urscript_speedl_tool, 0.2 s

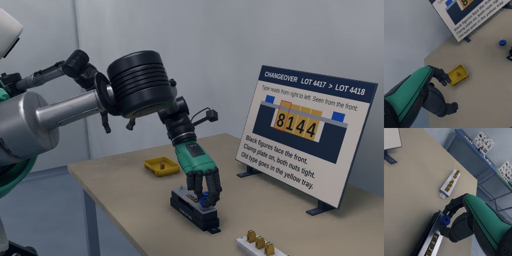R 14 443 979, 0 100 1, 54 1 -84, 26, tips 17 25 124, 25 66 126, 7 65 125, -10 43 56, -22 42 51. L -227 347 1291, 0 100 -1, -87 0 -49, 51, tips 15 -14 124, 23 -80 126, 6 -79 125, -10 -40 66, -21 -39 59. Base. Camera 511, -1 27 96, 100 4 0

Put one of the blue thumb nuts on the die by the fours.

speedl(in_tool([-0.003, -0.004, 0.002, 0.02, -0.02, -2.23]), a=5) # right
rq_move(172) # right
set_thumb([-0.008, 0.007, 0.000]) # right
set_index([-0.002, 0.008, -0.002]) # right
set_middle([0.000, 0.013, 0.000]) # right
set_ring([0.000, -0.009, 0.021]) # right
set_little([0.000, -0.007, 0.022]) # right
speedl(in_tool([0.000, 0.000, 0.000, 0.00, 0.00, 0.00]), a=5) # left
rq_move(120) # left
set_thumb([0.000, 0.000, 0.000]) # left
set_index([0.000, 0.000, 0.000]) # left
set_middle([0.000, 0.000, 0.000]) # left
set_ring([0.000, 0.000, 0.000]) # left
set_little([0.000, 0.000, 0.000]) # left
set_base([0.000, 0.000, 0.00])
